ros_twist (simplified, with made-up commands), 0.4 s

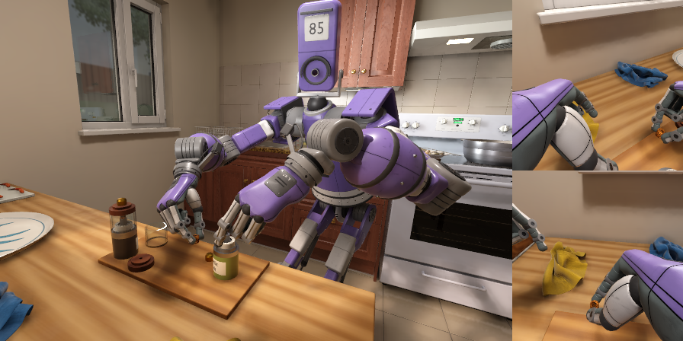R 657 126 125, -14 52 -84, 96 27 0, 1, tips 15 35 124, 16 57 125, 6 44 68, -10 40 59. L 634 246 175, 10 -49 -87, -98 -18 -1, 47, tips 15 -4 124, 15 -89 125, 6 -44 74, -10 -40 66. Base. Camera 871 561 368, -64 -74 -21, -76 65 3

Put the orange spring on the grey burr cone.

right_twist: {linear: {x: -0.110, y: 0.006, z: 0.124}, angular: {x: 0.00, y: -0.01, z: -0.09}}
right_gripper: {position: 0.000}
right_thumb: {thumb_x: 0.000, thumb_y: 0.000, thumb_z: 0.000}
right_index: {index_x: 0.000, index_y: 0.000, index_z: 0.000}
right_middle: {middle_x: 0.000, middle_y: 0.000, middle_z: -0.007}
right_ring: {ring_x: 0.000, ring_y: 0.003, ring_z: -0.002}
left_twist: {linear: {x: 0.000, y: 0.000, z: 0.000}, angular: {x: 0.00, y: 0.00, z: 0.00}}
left_gripper: {position: 0.047}
left_thumb: {thumb_x: 0.000, thumb_y: 0.000, thumb_z: 0.000}
left_index: {index_x: 0.000, index_y: 0.000, index_z: 0.000}
left_middle: {middle_x: 0.000, middle_y: 0.000, middle_z: 0.000}
left_ring: {ring_x: 0.000, ring_y: 0.000, ring_z: 0.000}
cmd_vel: {linear: {x: 0.000, y: 0.000}, angular: {z: 0.000}}
